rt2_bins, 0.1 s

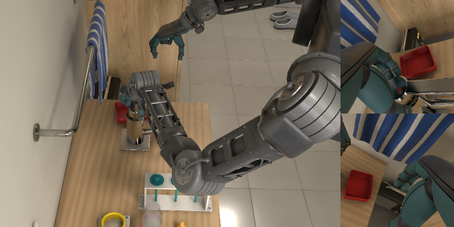R 533 -266 234, 0 0 -100, 97 26 0, 70, tips 15 4 124, 23 89 126, 6 89 126, -10 40 66. L 551 -57 142, -1 0 -100, -78 63 1, 56, tips 15 -12 124, 24 -82 126, 6 -82 125, -10 -40 66. Base. Camera 60 919 1155, 26 -68 -68, -91 -40 5

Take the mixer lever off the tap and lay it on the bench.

0 128 128 128 128 128 128 69 128 128 128 128 128 128 128 128 128 128 128 128 128 128 128 128 128 128 133 128 125 128 128 130 128 128 130 128 128 128 128 128 128 128
